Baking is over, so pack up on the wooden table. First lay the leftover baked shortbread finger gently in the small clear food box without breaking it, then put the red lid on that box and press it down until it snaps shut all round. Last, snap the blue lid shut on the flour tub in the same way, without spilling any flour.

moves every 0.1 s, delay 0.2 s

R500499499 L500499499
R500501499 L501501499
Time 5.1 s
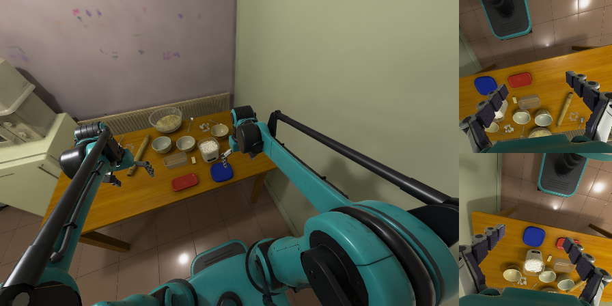C551 R509641352500600500406500465116e535549253 L401639328500600500406500465116e447550235

R500506499e500508502 L501506499e499508501
R501515499e500517501 L501514499e500517501
R501524499e500525501 L500524499e499525501
R501531499e499528503 L500531499e499528502
R500531499e499528503 L500532499e499528503
R500529499e499527502 L500529499e499528502
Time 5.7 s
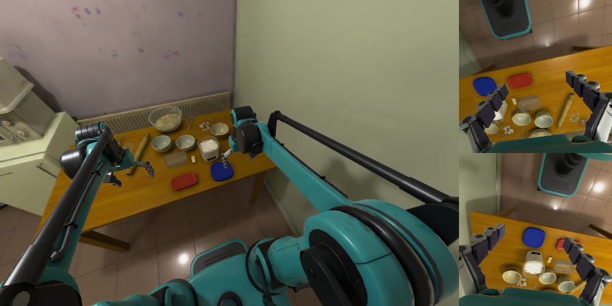C551 R509642352500600500406500465116e535551254 L402640328500600500406500465116e447551236

R500527499e500527502 L501527499e499527501
R500525499e500527501 L501525499e500527501
R501526499e500527501 L501526499e499527501
R501525499e500527501 L500525499e499527501
R501525499e500527501 L500524499e500527501
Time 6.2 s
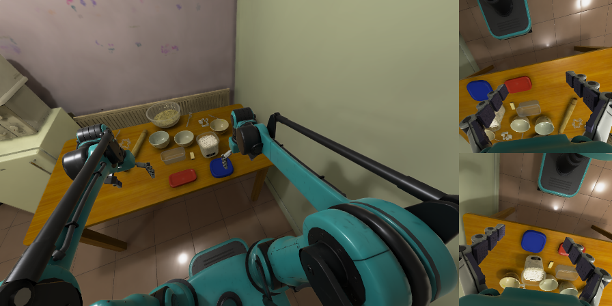C551 R508643352500600500406500465116e535550254 L402641328500600500406500465116e446551236

R500520499e500527499 L500520499e500527500
R500513499e500522499 L500513499e501522499
hold
hold
hold
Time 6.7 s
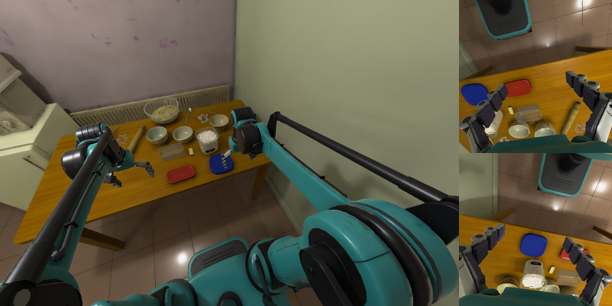C551 R509642352500600500406500465116e535550253 L401639328500600500406500465116e447550235

L501500501500501500470
L504504510501504500500
L508509522501508500500
L513516537502514499500
L516521548503519499500
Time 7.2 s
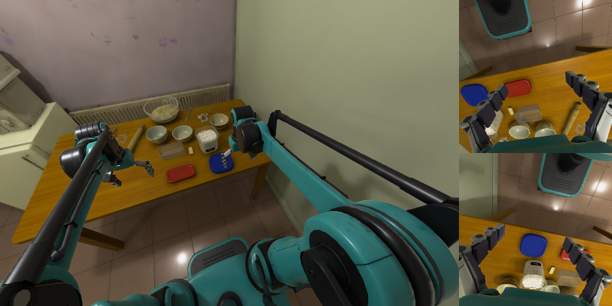C551 R508641352500600500406500465116e535549254 L402640330500600500406500467101e446550237

L517523553503523498500
L517522552503525498500
L516521550504525498500
L516520548504525498500
L515520546504525498500
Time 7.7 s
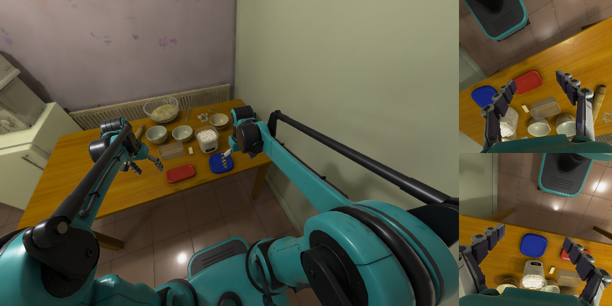C551 R508641352500600500406500465116e535549253 L408649349502600503400503495086e441554254

L515519545504525499500
L515518544504525499500
L515518543504525498500
L514518543504525498500
L513518542504525498500
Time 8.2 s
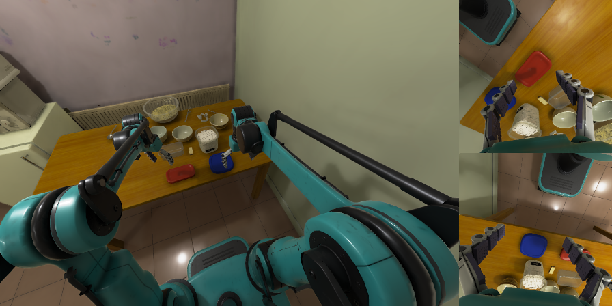C551 R509641352500600500406500465116e535549253 L414657368506600506405504531086e438561270

L514518543504525498500
L515518543504525498500
L515518544504525498500
L515519545504525499500
L515519546504525499500
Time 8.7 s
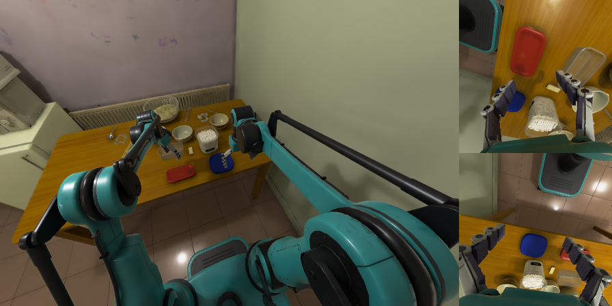C551 R509641352500600500406500465116e535549253 L420665386512599507422505563086e437572285

L515520547504525499500
L516522549504525498500
L517526550504524498500
L516534547504523498500
L513541541504521499500
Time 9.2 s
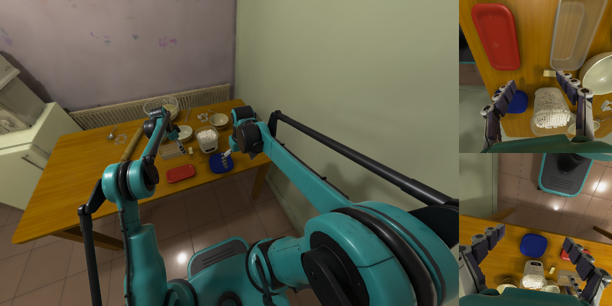C551 R509641352500600500406500465116e535549253 L426674406516598506449503586086e436592301

L509541528503514499500
L505535516
L502522506
hold
hold
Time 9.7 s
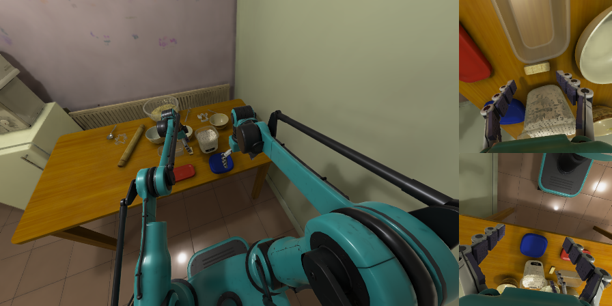C551 R509641352500600500406500465116e535549252 L431690419519598505470501595086e436615311

hold
hold
hold
L500498498
hold
hold
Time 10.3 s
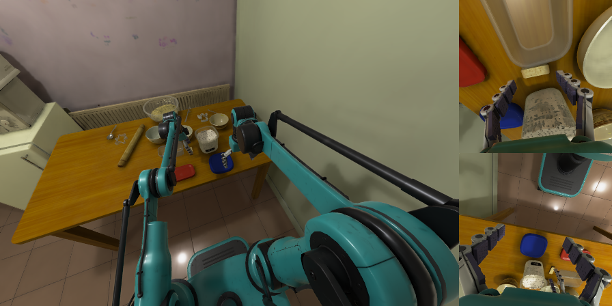C551 R509641352500600500406500465116e535549252 L431691420519598506470500595086e436615311

hold
hold
hold
L500498498
L500497498
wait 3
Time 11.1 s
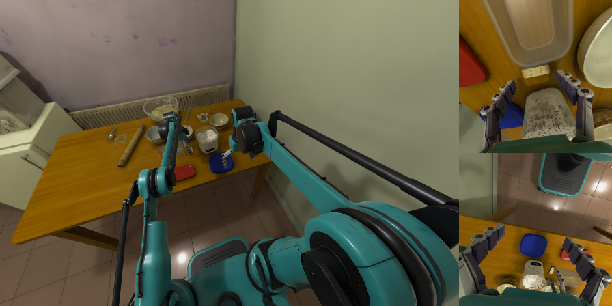C551 R509641352500600500406500465116e535549253 L431691420519598506470500595086e436614311

L498507499501500497500
L497516500502500495500
L496521500
L498519500
L499512499
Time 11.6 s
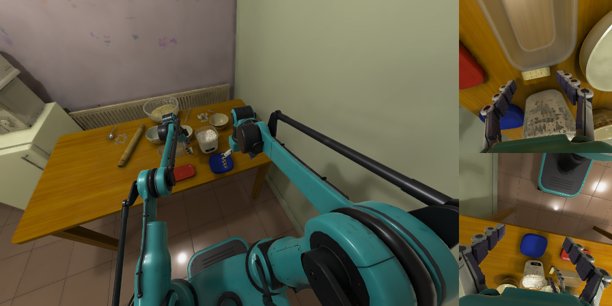C551 R509641352500600500406500465116e535549253 L430695420523597507470500595086e435616311

hold
L500501499
L500499499500500500478
hold
hold
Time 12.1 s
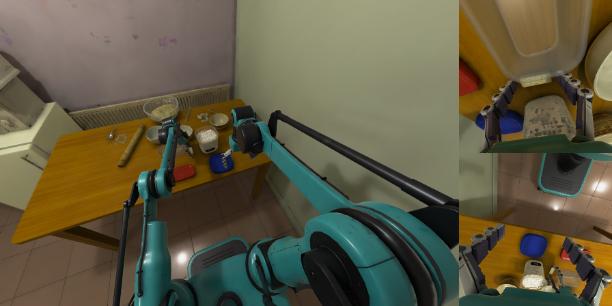C551 R509641352500600500406500465116e535549252 L430699420523597508470500595084e435618311

hold
L500496499
L500487499
L500475499
L500459498500499500500
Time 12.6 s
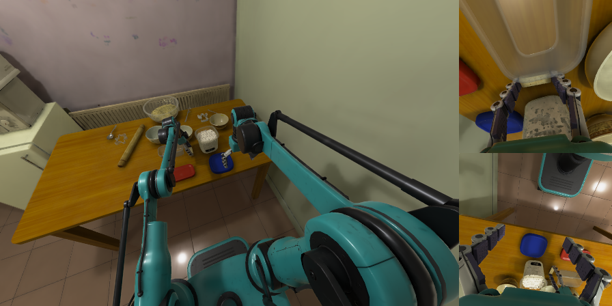C551 R509641352500600500406500465116e535549252 L430698420523597507470500595066e435618311

L500449498500497500500
L499452498500490500500
L497463498500483500500
L494475498500478500500
L490481497501476500500
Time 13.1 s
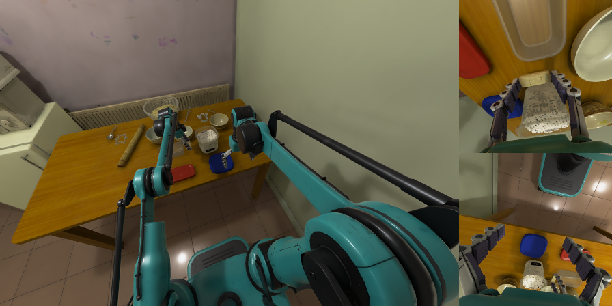C551 R509641352500600500406500465116e535549253 L430682420523597509461500592066e435609309

L487486496501476500500
L485490496501476500500
L485494496500476500500
L485497496500475500500
L485498495500475500500
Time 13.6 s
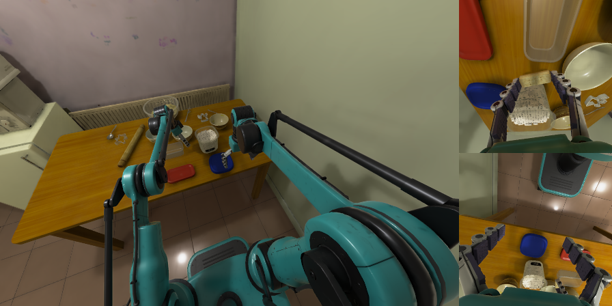C551 R509641352500600500406500465116e535549253 L425677419518597517433500574066e435598304

L485498495500475500500
L485498495500476500500
L485498496500476500500
L484498496500476500500
L485498495500476500500
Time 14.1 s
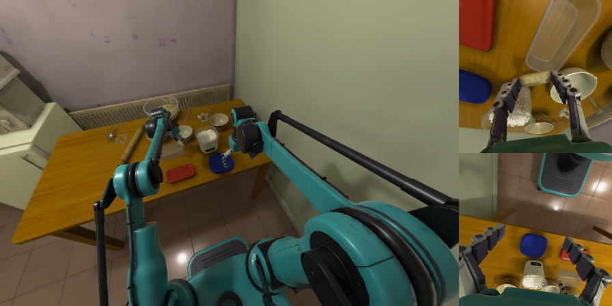C551 R509641352500600500406500465116e535549253 L419677418511597522411500546066e434593301

L484498495500475500500
L484498495500475500500
L484498495500475500500
L484498495500476500500
L484498495500476500500
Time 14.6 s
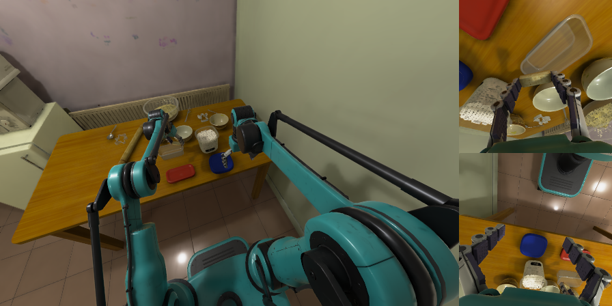C551 R509641352500600500406500465116e535549253 L412676416503597524401500513066e434590299

L483499495500476501500
L482500495500475501500
L481501494500476501500
L481505494500480500500
L483509495500485500500
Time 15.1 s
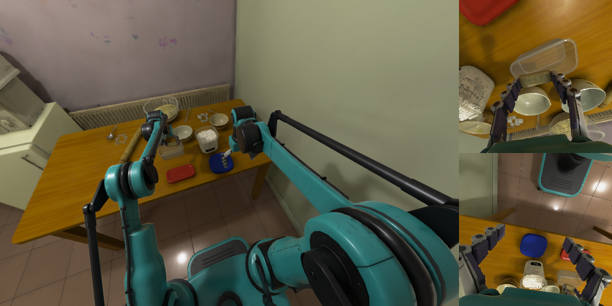C551 R509641352500600500406500465116e535549253 L405677414494597524402500478066e433589298

L488509496
L494505498500496500500
hold
hold
hold
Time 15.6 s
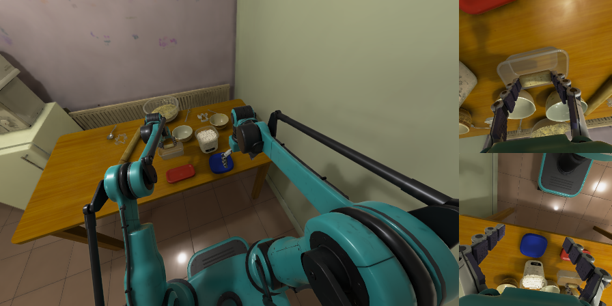C551 R509641352500600500406500465116e535549253 L401680413491597523406500465066e432590299

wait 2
L502506499
L502516500
L503526500
L501532500
L501533500
L500531499
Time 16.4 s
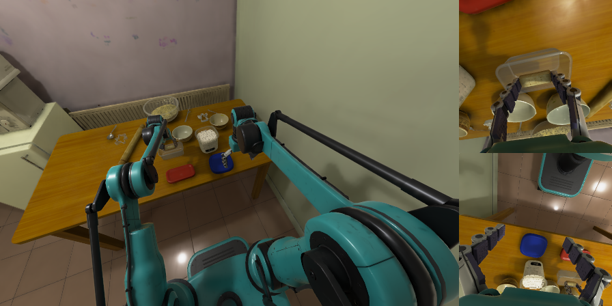C551 R509641352500600500406500465116e535549253 L401686414491597523406500465066e432593301

L500525499
L500517499500500500507
L500509499
hold
hold
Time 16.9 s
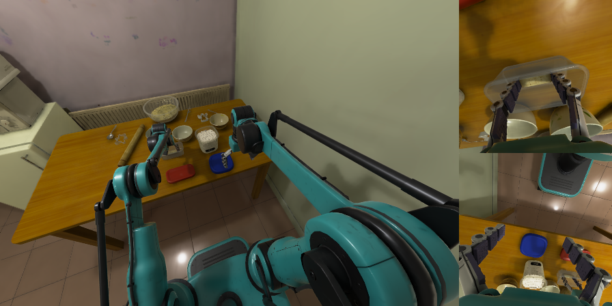C551 R509641352500600500406500465116e536549253 L401697414491597523406500465066e431598303

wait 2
L501498498499500499500
L503497493494500497500
L505496486488500495500
L507495481484500494500
L507496478484500494500
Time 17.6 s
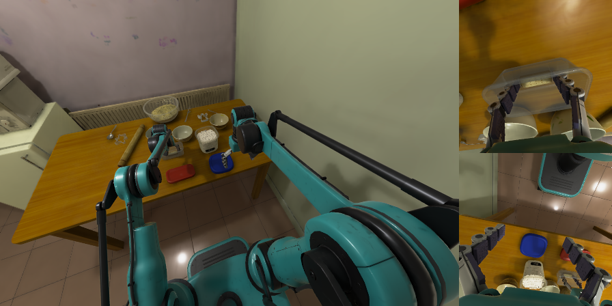C551 R509641352500600500406500465116e535549253 L402698413493598520406500465073e431600304

L508497478489500496500
L508498478
L508498478
L507496480
L505486486
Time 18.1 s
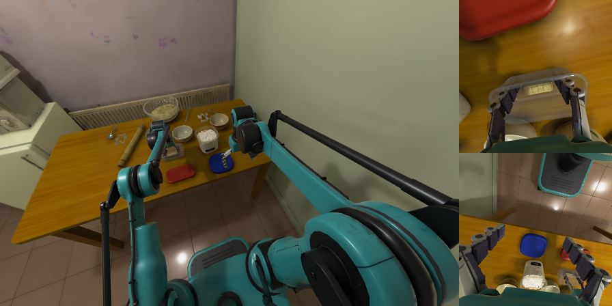C551 R509641352500600500406500465116e536549252 L405697404499600504406500465073e431599304

L502474494
L501457499
R499500500500499500460 L500446500499501500500
R496506505500494500460 L501447498499507500500
R492513510500488500460 L503455495499514500536
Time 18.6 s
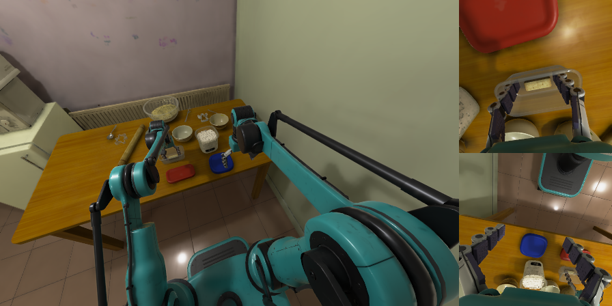C551 R509641352500600500406500465116e535549253 L406688401499600503406500465073e432592300

R488520516500482500460 L505468491499520500500
R487522518500478500460 L508478487499522501500
R487522518501477500460 L510487483499524501500
R488521517501476500472 L511494482499524501500
R488520516501476501500 L511499481498524500500
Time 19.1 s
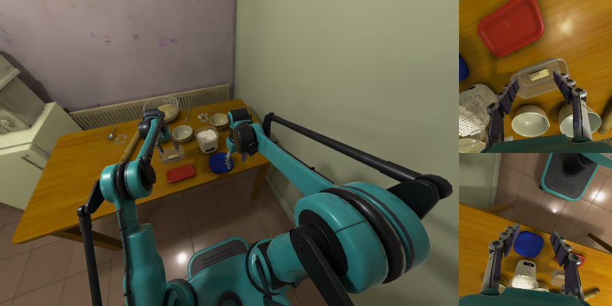C551 R505648357500600499415500447045e533549263 L408673398499600502401499486094e434584295

R488519516500476500500 L511502482498524500500
R489518515500476500500 L510504483498524500500
R489518514500476500500 L510504483499524501500
R489517514500476500500 L509504483499523501500
R489517514500476501500 L510504483498523501500
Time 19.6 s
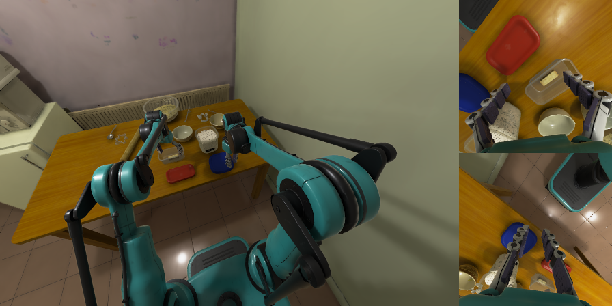C551 R500657364500600500438500421030e529551274 L412674391499600500402499521109e436579291

R489517514500476500500 L510504484498523500500
R490518514500476500500 L510504484498524500500
R490518514501476500500 L510505484498524500500
R490519514501476501500 L510506483498524501500
R490520514500476501500 L510507483498524501500
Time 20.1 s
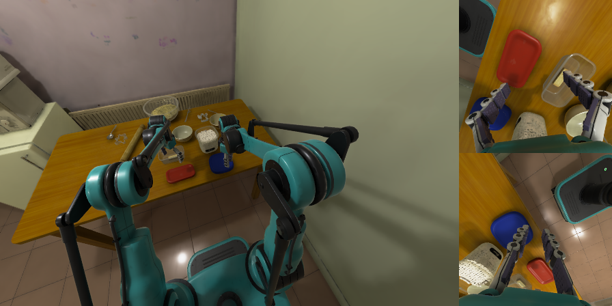C551 R496665370500600499468500405030e525554284 L416676384498600499415498552109e438575288

R490521513500476500500 L510508484499524501500
R491523512500476500500 L509510484499523500500
R492526511501476500500 L509512484499523500500
R493529510500476500500 L508515485498523500500
R493532508500477500500 L508518487498523501500
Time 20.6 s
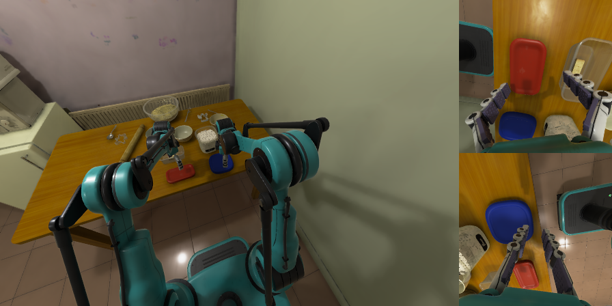C551 R492674376500600500502500400030e521558294 L420680378496600498437499578109e440572285

R495531506500482500500 L506521490498518501500
R497527503500488500500 L504522493499512500500
R499518501 L502515495
L501507497500502500500
hold
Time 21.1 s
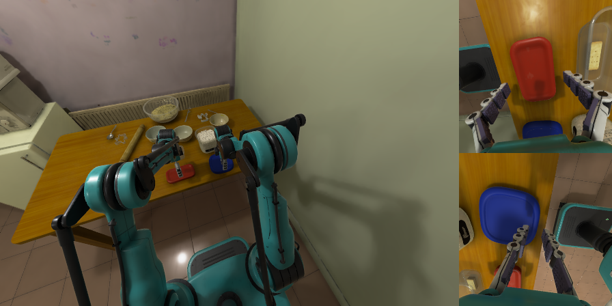C551 R490687379500600500529500404030e517563303 L423689374495600498459500591109e441574287

L500499499
hold
hold
hold
hold
R500497498
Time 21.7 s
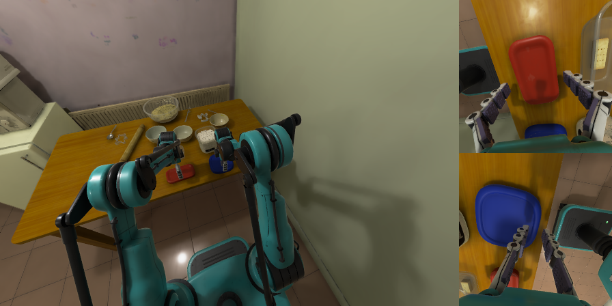C551 R490689379500600500529500404030e517564303 L423690374495600498460500592109e441574287

R500496498
hold
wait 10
R499505499 L500506499
R499511500501500500500 L500514500
R498515500 L500521500
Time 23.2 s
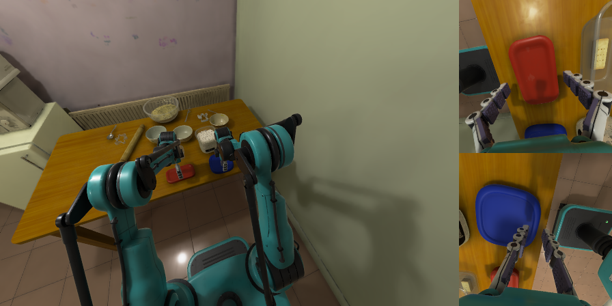C551 R490688379500600500529500404030e517564303 L423690374495600498460500592109e441574287

R499515500 L500523500
R499513499 L500520499
R500510499 L500516499
R500506499 L500510499
hold
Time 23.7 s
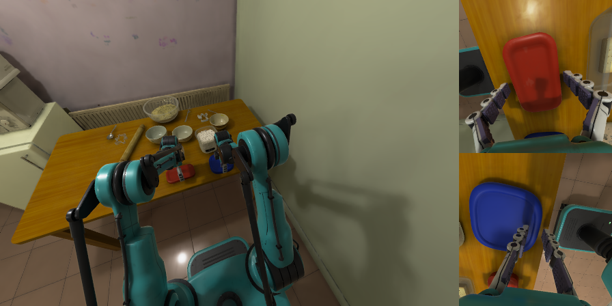C551 R489694379500600500529500404030e516566307 L423699374495600498460500592109e440578291

hold
R500500499500500500470 L500499499500500500460
L500498500500500500460
L500498500500500500460
hold
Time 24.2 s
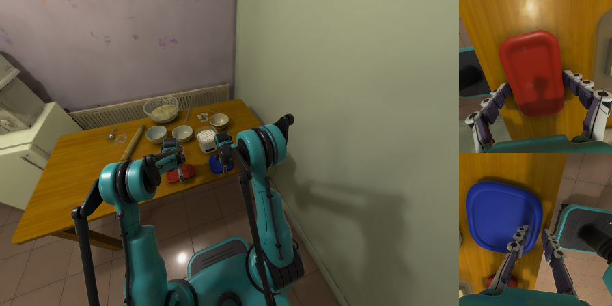C551 R489695379500600501529501404030e516567307 L423701374495600498460500592109e440579292

R500500500 L500498499500500500460
L500499499500500500490
R500498500 L500497499500500500490
R500490500 L500487499500500500490
R500478500 L500473500
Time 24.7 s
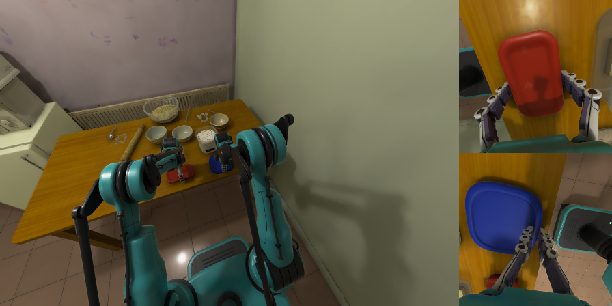C551 R489695379500600500529500404011e516567308 L423701374495600497460500592097e440579292

R500461499 L500454500502501499500
R500448498 L498443503504502498500
R500440498 L488447517506503497500
R500436499 L477460532507504497500
R499435500500499500500 L473477539507503498500
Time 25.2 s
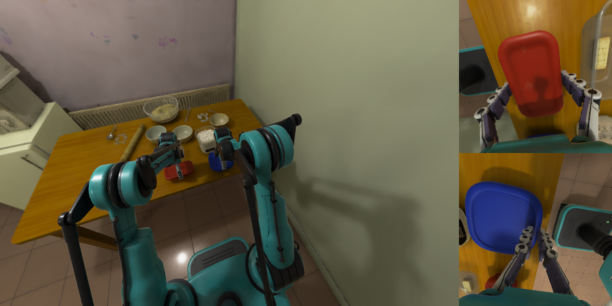C551 R489683379500600500529500404011e519561299 L423687375496600500461499592097e440572285

R498437504500497500500 L475489536505503498500
R491449516500494500500 L483495523
R484463528501493501500
R479480535501493501500 L497499504502500500500
R480490533500495500500
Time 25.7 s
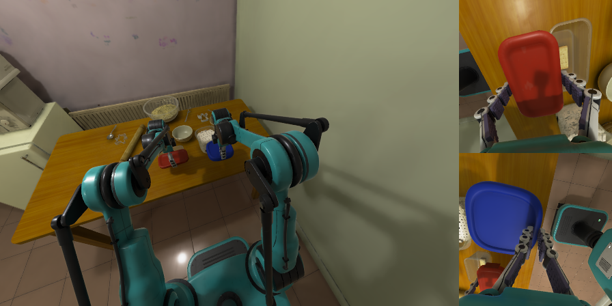C551 R488660382500600500533500406011e522557291 L414679388499600506465494593097e436576289

R487496522500497500500
hold
hold
hold
hold
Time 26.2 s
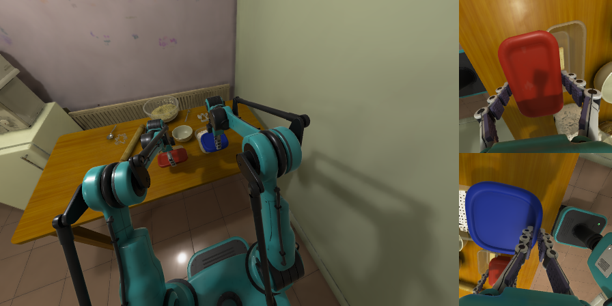C551 R482656392500600500538500408011e519560298 L414679388499600507465493593097e436576288

hold
hold
L494499508501500500500
L487500518502500500500
L479501529504500500500
L475503535505499501500
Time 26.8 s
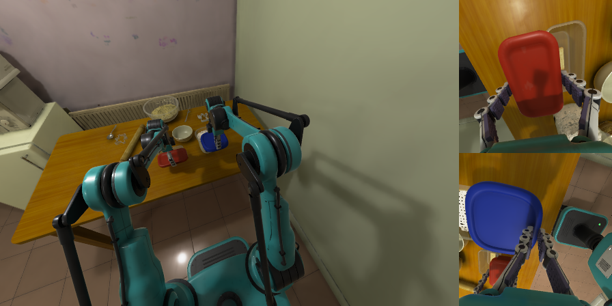C551 R482656392500600500538500408011e518560298 L413679389499600508465492593097e435577290

L477505532505499501500
R500498499 L482507525504499501500
L490508515
L497509507
L501510503
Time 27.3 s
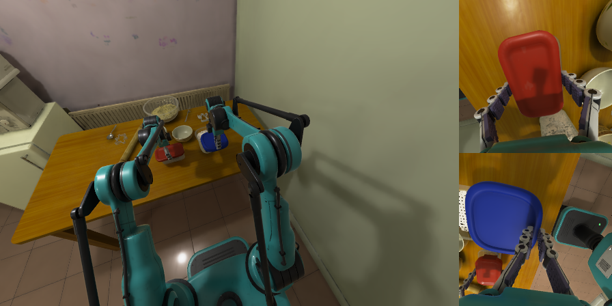C551 R482656392500600500538500408011e519560297 L404682402499599513464488592097e432587296

L502510502
L500506505
L499503507
L501500507
L503499505
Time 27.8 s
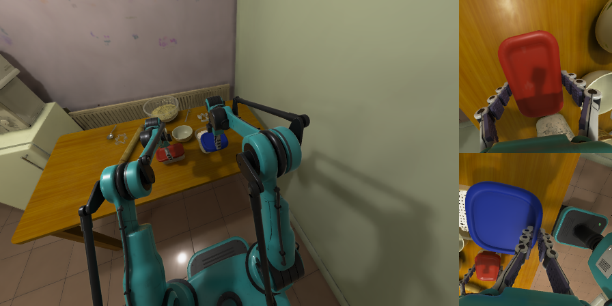C551 R482656392500600500538500408011e519560298 L404686404498599513464487592097e431590298

L503498504501500500500
L501498504
L500500505498500500500
L499501504496500499500
L500503503494500499500
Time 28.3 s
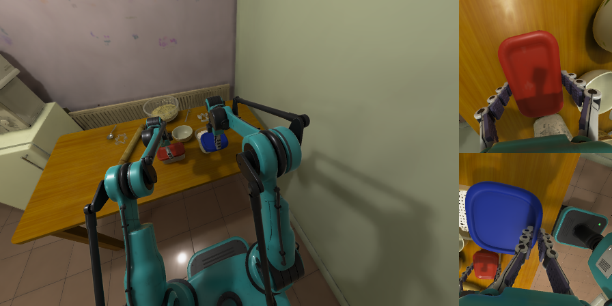C551 R482656392500600500538500408011e519560298 L404686407498599514464487592097e431592300

L500502502494500499500
L500502502494500499500
L500503501494500499500
L501504500494500499500
L501505500495500499500
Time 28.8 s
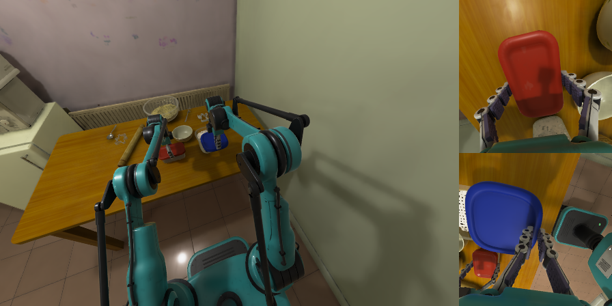C551 R482656392500600500538500408011e519560298 L404688408500600506464495593097e431601304

L501506499
L500507499
L500510499
L500512500
hold
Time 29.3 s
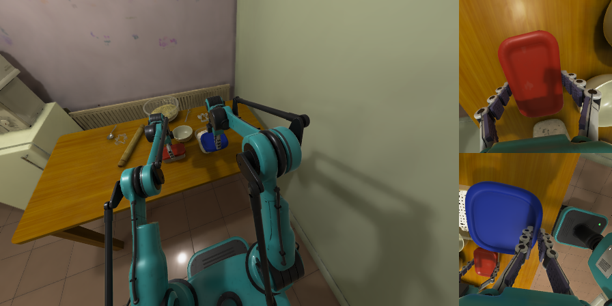C551 R482656392500600500538500408011e518560298 L404690409500600501464499593097e430605307

hold
hold
hold
hold
hold
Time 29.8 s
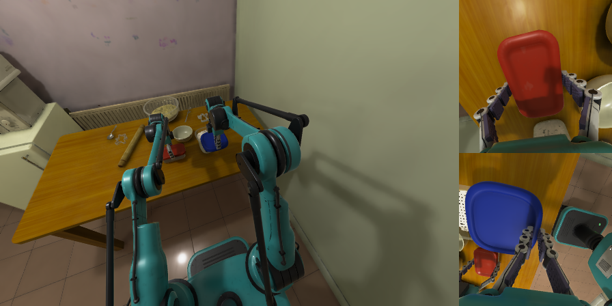C551 R481656393500600500538500408011e518561299 L404690409501600500464500593097e430607308

L500503500
L500499500500500500516
L500498500
hold
hold
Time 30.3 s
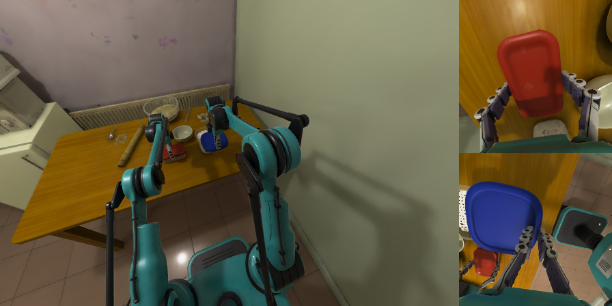C551 R482656392500600500538500408011e519560298 L404690409501600500464501593105e430607307

R500498499 L501495498500500500503
R495498508501499500500 L500486499
R489499519501498500500 L500473499
R481498534500497499500 L498457498
R475499545500496499500 L494447494
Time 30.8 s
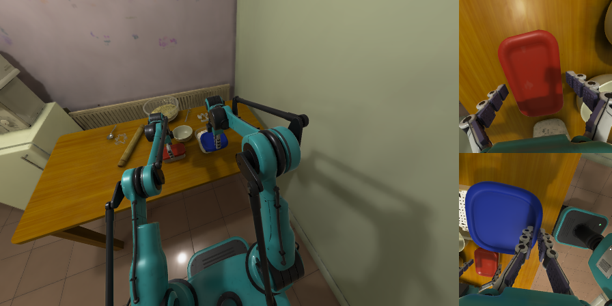C551 R480656395500600500539500408011e518562299 L404687409501600499464501593116e430606306

R471501550500495499500 L484448486
R471505549501495499500 L472456476
R478511537 L462471468
R486515524 L457484464
R494515512 L461493468
